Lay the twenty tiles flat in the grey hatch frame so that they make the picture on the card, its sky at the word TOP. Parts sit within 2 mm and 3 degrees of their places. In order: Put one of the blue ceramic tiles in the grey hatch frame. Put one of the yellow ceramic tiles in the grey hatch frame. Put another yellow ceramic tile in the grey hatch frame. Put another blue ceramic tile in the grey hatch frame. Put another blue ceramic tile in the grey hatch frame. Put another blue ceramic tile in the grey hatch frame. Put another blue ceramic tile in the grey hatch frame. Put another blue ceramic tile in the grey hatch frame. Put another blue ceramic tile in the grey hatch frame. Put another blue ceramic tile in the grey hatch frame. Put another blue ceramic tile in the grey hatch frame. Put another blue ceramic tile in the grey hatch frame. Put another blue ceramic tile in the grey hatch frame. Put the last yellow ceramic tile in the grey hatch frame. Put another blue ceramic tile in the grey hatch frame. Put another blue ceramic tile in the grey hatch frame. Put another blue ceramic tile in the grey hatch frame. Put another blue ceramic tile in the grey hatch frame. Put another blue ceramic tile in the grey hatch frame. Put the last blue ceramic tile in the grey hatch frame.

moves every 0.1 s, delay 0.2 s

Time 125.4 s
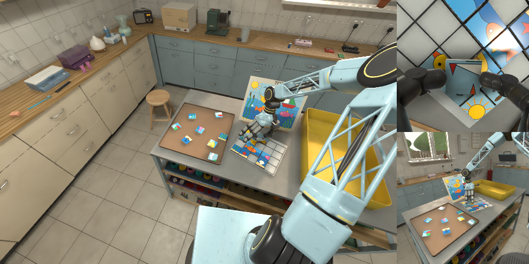C551 R596697398496597475403490479041t500467658i530614666m500532661r470615665e615551332

R528505492499468500500
R522509494500475499500
R516511495500483499500
R508511497500491500500
R503509500500497500500
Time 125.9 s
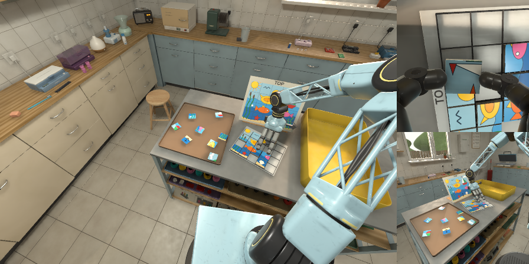C551 R612699393511597477434490426041t500467658i530614666m500531661r470615665e620552327

hold
R499501500
hold
hold
R500504500501500500500
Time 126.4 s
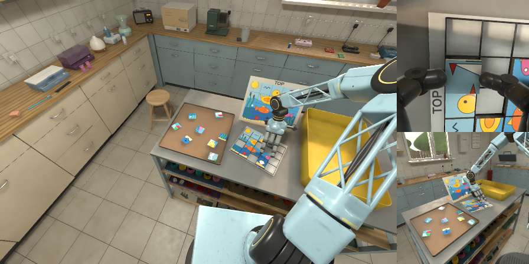C551 R614703392513597478440490421041t500467658i530614666m500532661r470615665e622554328

R500508499501501500500
R501508499501501500500
R502505501t500502500i500504497e505505500
R501502501t500501500i500501499m500499500
R501502500t500499500i500499500m500501500
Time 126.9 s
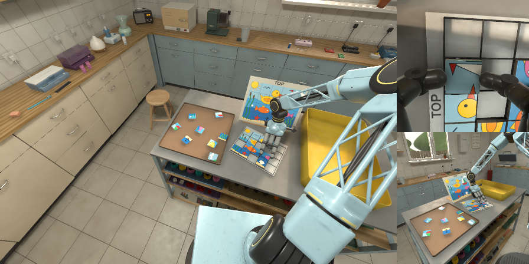C551 R614705392513597479439491421041t500467658i530614666m500532661r470615665e622555329

Ri500499501
Rt500498500i500497502m500501500
Rt500498500i500497503m500502500
Rt500496500i500499501m500504501
hold
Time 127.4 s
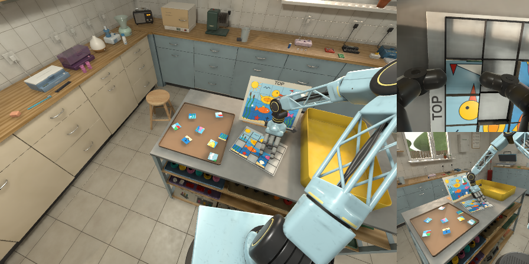C551 R615706392513597479439491421043t500467658i530615665m500532661r470615664e623556329

hold
R500494500
R498488500
R491483501t500499501i500504497r500503498
R482482503500499500500i500507494m500499500r500506495
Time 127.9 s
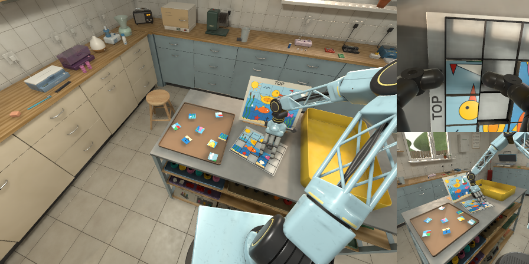C551 R615705392513597479439491421050t500463658i530614666m500536662r470615664e623555328

R468484507500497499500i500508493m500499499r500507494
R455489509500497499500r500506495
R445494511501497499500
R440498512501496499500r500503498e474500520
R438500512501496500500
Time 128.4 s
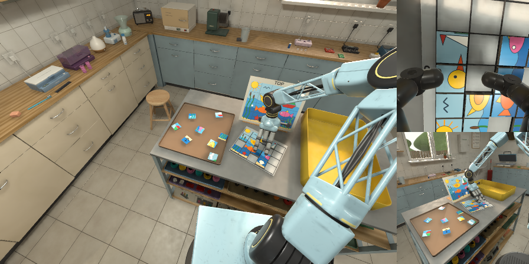C551 R602697395515597480442492419050t500462659i530618663m500535661r470622659e615549330

R438500513501496500500t500501500
R438500513501496499500
R438500512501496499500
R442501511501496500500
R447501510501496500500e474510518
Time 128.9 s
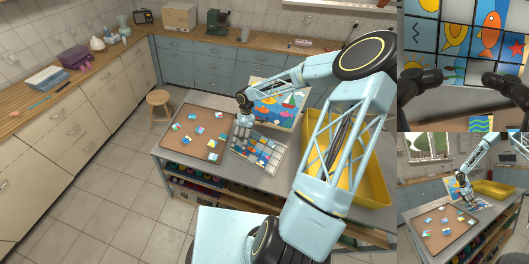C551 R569697402518597483447495415049t500463659i530618663m500535661r470625657e599550341

R457504508501497500500
R468508506500498500500
R481511503
R491512502
R497507501
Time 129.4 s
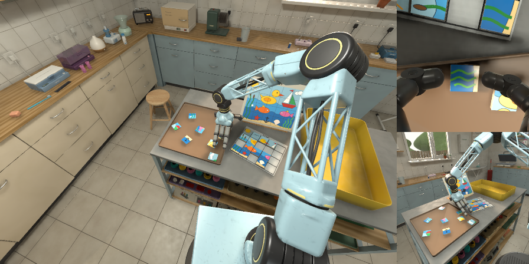C551 R543698407520597485453496412049t500463659i530618663m500535661r470625657e585555351

R499502500
R500500500501499500500
hold
hold
R500506499500501500500
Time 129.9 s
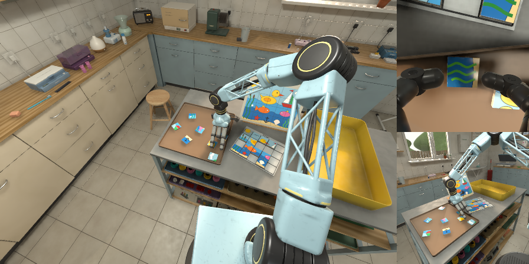C551 R541702408520597485453496412049t500463659i530618663m500535661r470625657e583557353

R499511499500502500500
R499511500
R500508500t500501499i500507494m500498499
Rt500504499m500495499
R501502500
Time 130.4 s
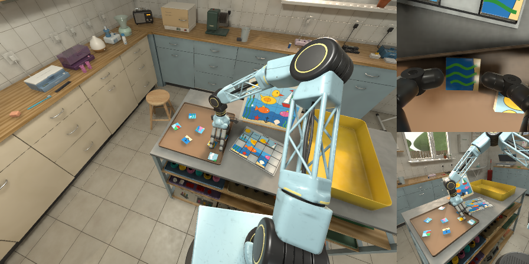C551 R540705407520597485452496412049t500463659i530618663m500535661r470625657e583559355

Rm500495500
hold
Rt500503499m500499499
Ri500498501m500498499r500498502
Ri500497503r500496503
Ri500497503r500496503
R500499499i500494505r500497502
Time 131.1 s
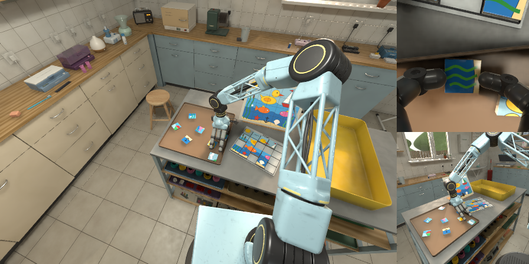C551 R540707408520597485452496412041t500467658i530623658m500531660r470624658e583560355

R500495499i500497502r500495504
R500489499
R504483496
R510480491500501500500
R521482482500502501500
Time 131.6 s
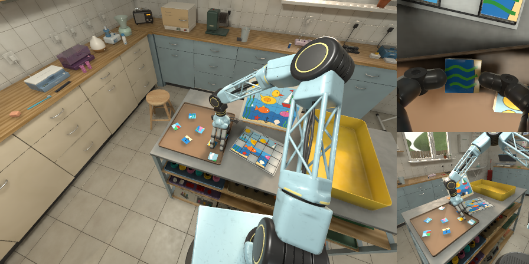C551 R541704407520597485452496412041t500467658i530614666m500531660r470617663e583558354

R531486472500502501500e522478475
R540492463499503500500e525478472
R545497459499503500500e525479471
R547500458499503500500e524479469
R548500457499503500500e522480468
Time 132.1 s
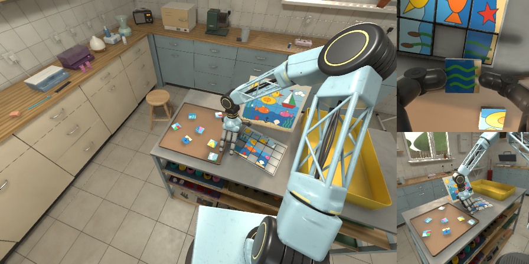C551 R556697393519597485448496414041t500467658i530614666m500531660r470616664e591547342

R548499457499504500500e521481468
R547499457499504500500e520482467
R547500457499503500500e518484467
R546501458500503500500e516486468
R541502463500503500500e514489473
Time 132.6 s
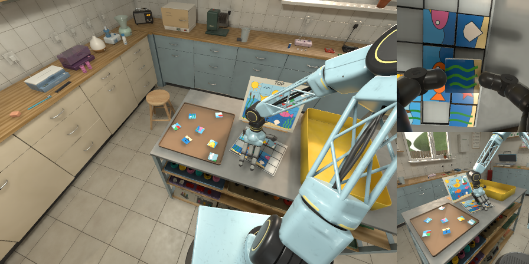C551 R581697369517597483443496418041t500467658i530614666m500531660r470616664e603536325

R534505468499503499500e512494481
R524510478
R515513486
R507511493
R502507499500501500500
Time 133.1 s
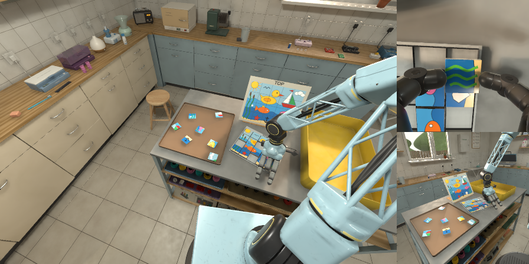C551 R599700353517597482440496420041t500467658i530614666m500531660r470616664e610532312

R500504500
hold
R500500500
hold
hold
hold
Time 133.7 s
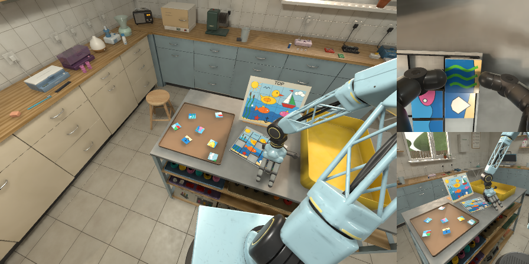C551 R600703351517597482439496421041t500467658i530614666m500531660r470616664e612534314

R500504500501500501500
R499508500
R500508500501500501500
R501505501t500502500i500505497
R502503500t500501500i500502499m500499500
Rt500499500i500499500m500501500
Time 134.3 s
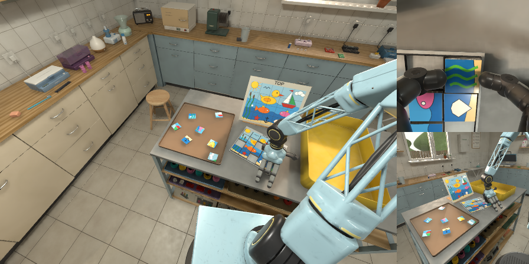C551 R600706352515597483439496421041t500467658i530614666m500531660r470616664e613536315

Ri500498502
Rt500498500m500502500
Rt500496500i500503498m500504501r500504497
Rt500496501i500507494r500506495
Ri500508493r500507495
Rt500499500i500507494r500505496
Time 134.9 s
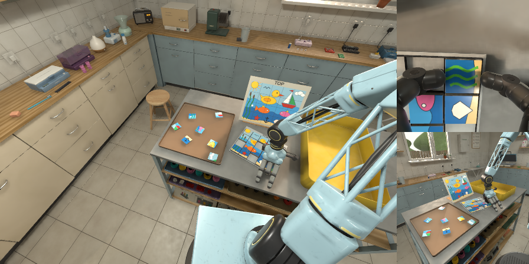C551 R601707352515597483439496421046t500464658i530616665m500534661r470618663e613536316

R500499500r500503497
R500495500i500502498
R498489500i500501499
R492483504r500503497
R484481508r500503497
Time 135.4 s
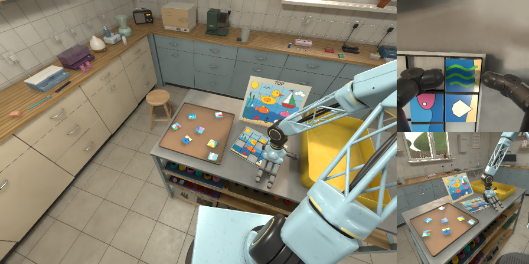C551 R600705352515597483439496421049t500463659i530624658m500535661r470620661e613536315

R472484515499499500500r500503497
R460488521499498500500
R450494527499498500500r500506494
R445498529499498500500e483512530
R444501529499498501500
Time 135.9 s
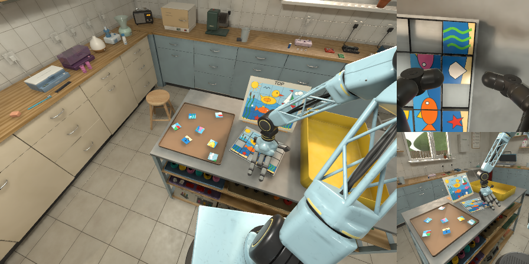C551 R586697359516597483441496420049t500463659i530625657m500535661r470617663e606532315

R444501529499498501500
R444500529
R443500530499498500500
R444500529499498501500
R445500529500498501500
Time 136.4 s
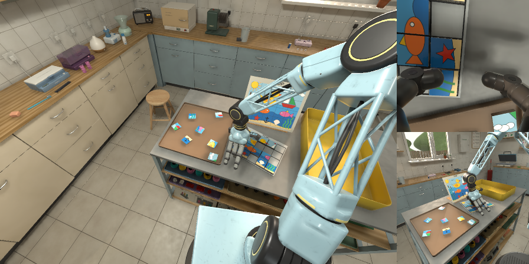C551 R556697376516597482443494418049t500463659i530625657m500535661r470619662e595539332

R448501527500498501500e476520527
R452502525500498500500e478521525
R462505520500498500500e480519521
R471509515e483516517
R483512509e489513513
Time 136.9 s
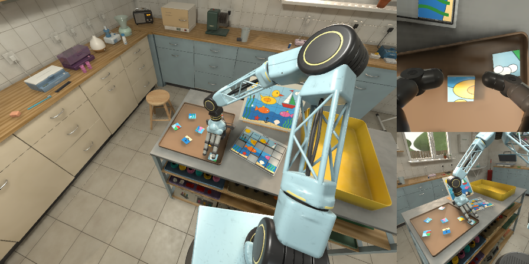C551 R528697390517597481446492416049t500463659i530625657m500535661r470619662e581549348

R492512505500500501500e494510508
R498507501
R499502500
hold
hold
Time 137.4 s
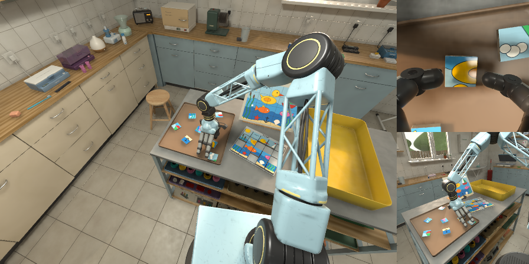C551 R522702394516597480447492416049t500463659i530625657m500535661r470619662e575556354

R502506500
R503511500500499500500
R502511501
R501508500t500501499m500498498
R500504499t500505499m500495498
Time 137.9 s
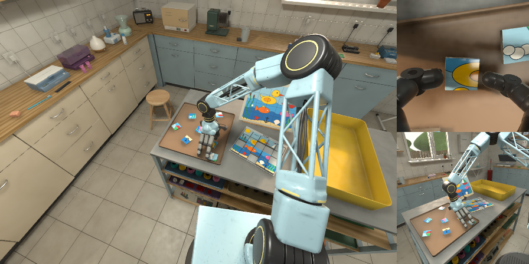C551 R522705394516597480448492415049t500463659i530625657m500535661r470619662e575557355

R500502500m500495499
Rm500495500
Rt500503500m500496500
Ri500499501m500498499
Ri500496503r500504497
Rt500503499i500494505r500502498
Ri500494505r500501499
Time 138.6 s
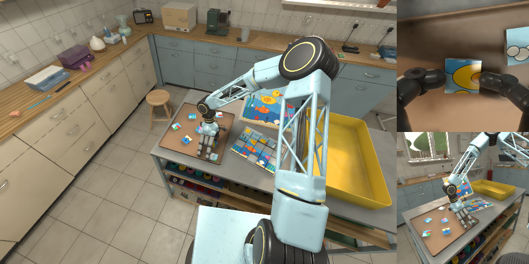C551 R522707394516597480448492415041t500467658i530624657m500531661r470619662e575559356

Ri500495504
R500495500r500496503
R501489500500501500500
R506483499500504500500
R513480499500508500500
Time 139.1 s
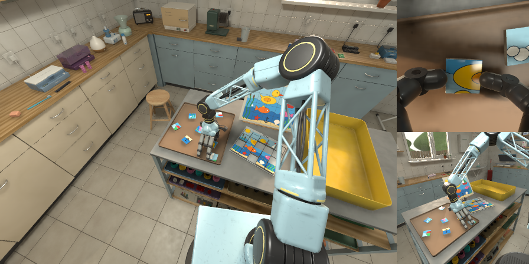C551 R522706394516597480448492415041t500467658i530617663m500532660r470620661e575558356

R526481499500517500500
R539485498499525500500
R550492497499531501500
R555498497499535501500e538492480
R557499497499537501500e538493479
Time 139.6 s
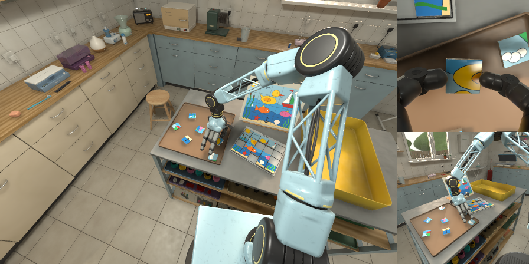C551 R533697394511597477429492430041t500468658i530616664m500532660r470617664e583550348

R557500497500537500500e535493478
R556500496500536500500e533493476
R556500496500535501500e531494476
R556500496500535501500
R555500495500535501500
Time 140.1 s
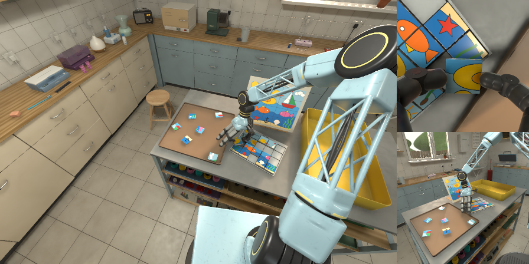C551 R562697391493597475401491491041t500468658i530616664m500532660r470617664e601546336

R549502496500531500500
R542505497500527500500
R530509498500520500500
R521512498500513500500
R510511499
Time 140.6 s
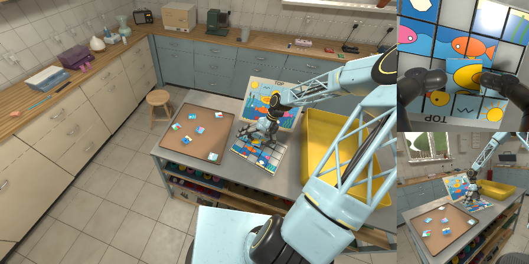C551 R589698389479597484414490550041t500468658i530616664m500532660r470617664e614544325

R503508500
R499504500
hold
hold
R500500500500501500500
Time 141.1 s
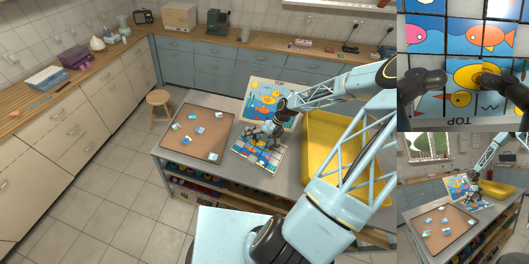C551 R595703389477596486420490559041t500468658i530616664m500532660r470617664e618547325

hold
hold
R500504500500500501500
R500509501499500502500
R501509500
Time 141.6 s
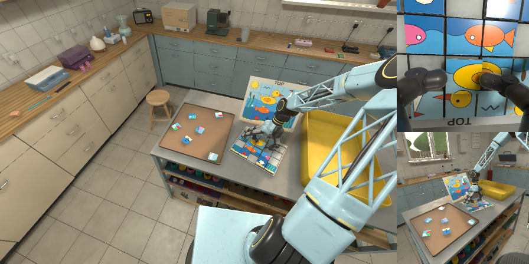C551 R595703389477596487421490560041t500468658i530616664m500532660r470617664e617547325

R501506498t500501500m500498499r500499501
Rm500499500r500499500
R500501499t500499500m500501500r500500499
Rr500501499
Rt500498500m500501500
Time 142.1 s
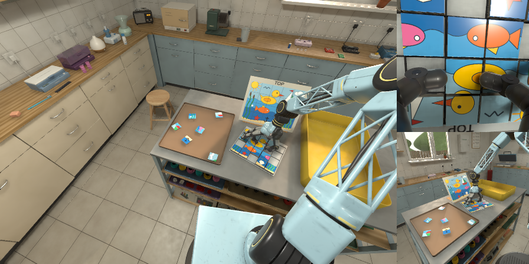C551 R595706389476596486421489560041t500468658i530616664m500532660r470616664e620550326

Rt500498500m500502500
Rt500496500m500503502
Rt500496501i500503498m500502501r500502499
Ri500505496r500505496
Ri500505496
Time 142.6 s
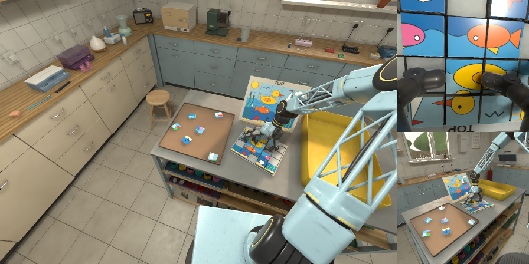C551 R595707388476596486421489560046t500465658i530616664m500535661r470617663e619550326

R499495500
R498488502m500501500
R494483507500499500500i500502498r500502499
R488482514499496500500i500502498r500502498
R479484525499493500500i500502498r500502498
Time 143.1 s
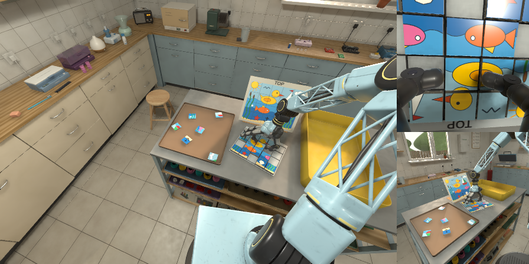C551 R594703389476596486421489560049t500463659i530622660m500535661r470622659e619548326

R471488534500490499500i500502498
R463494542500488499500
R459498546499486498500
R458501548500486498500
R457501549500486498500
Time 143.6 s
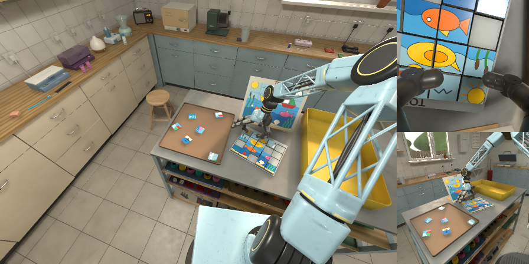C551 R580697406479596481412490546050t500463659i530624657m500536661r470624657e611550334

R458500548500486498500
R458500548501486498500e470530533
R458500548501486499500
R459500547501487499500
R460501545501488498500
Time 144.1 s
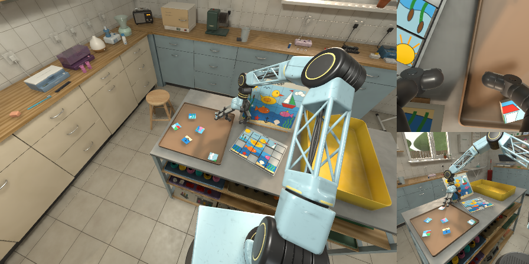C551 R558697432488596476402493521050t500463659i530624657m500536661r470624657e595565354

R464502540502488498500
R471505533502490499500
R479508525501493499500
R487511516501496499500
R493512508501498500500
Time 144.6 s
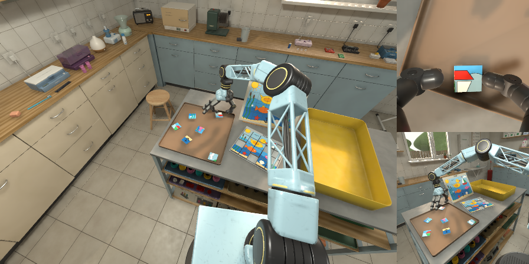C551 R540698454495597475400495499050t500463659i530624657m500536661r470624657e575584369

R498507502501499500500
hold
R500500500
hold
R501501500
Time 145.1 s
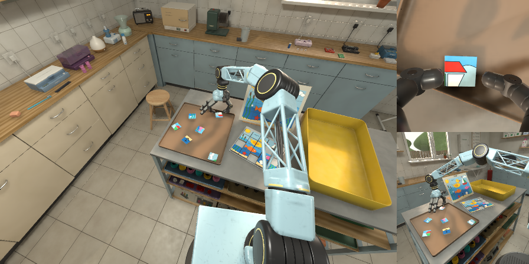C551 R537702457497597475400496496050t500463659i530624657m500536661r470624657e570591372

R502506499
R503511499501499500500
R502512499
R501507499500500500500t500502499m500498499
R500503500t500505499m500495499
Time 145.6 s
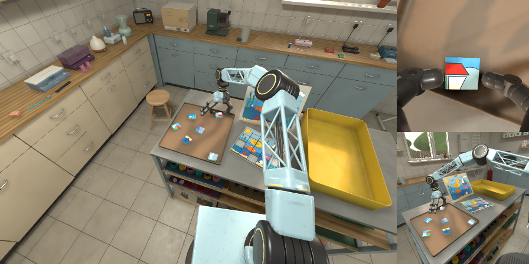C551 R537705457497597476400496495050t500463659i530624657m500536661r470624657e570591372

R500502500m500495499
R500501500
Rm500496500
Rt500503499m500499499
Ri500497503m500498499r500497503
Rr500496504
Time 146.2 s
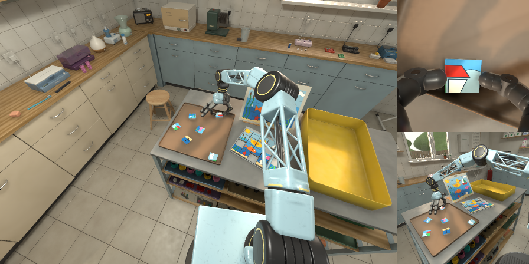C551 R537707457497597476400496496041t500467658i530624657m500531661r470624657e570593373

Ri500496504m500497499r500495505
R500499500i500494505r500494505
R500494500r500497502
R501489499
R505482495500501500500i500498502r500499501
R511479488500503500500
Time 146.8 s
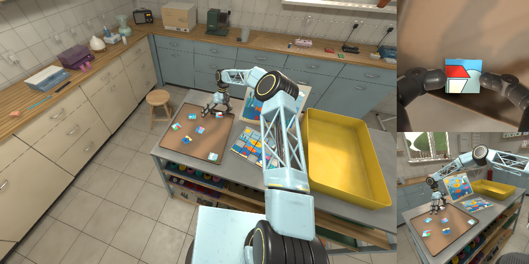C551 R537706457497597476400496496041t500467658i530618662m500532661r470617663e570592372

R521482476500506501500
R531487465500509501500i500502499r500499500
R540493457500511502500i500503498r500501499e543461472
R544497453499513502500e545465469
R546499451499513502500r500499501
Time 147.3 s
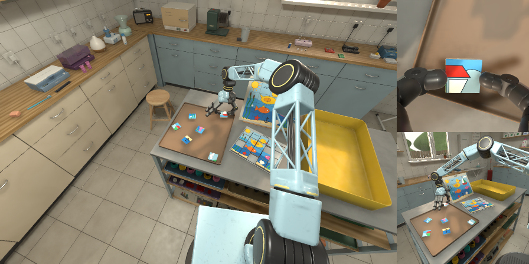C551 R546698447495597477400496504041t500467658i530617664m500532661r470616664e580577365

R546499450499513502500
R546499450499513501500
R546499450500513501500
R546500450500513501500i500499501
R546500450499513502500
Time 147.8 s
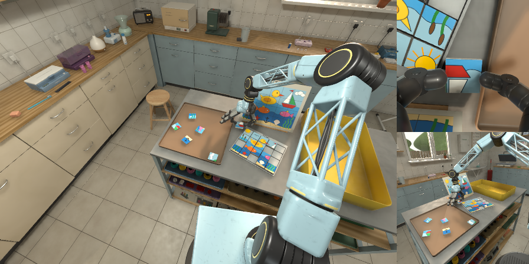C551 R570697421487597479404493528041t500467658i530619662m500532661r470616665e601559347

R545500451499513502500
R544500452500513501500i500500499
R540501456500511501500
R534504463500509501500
R526509473500507501500
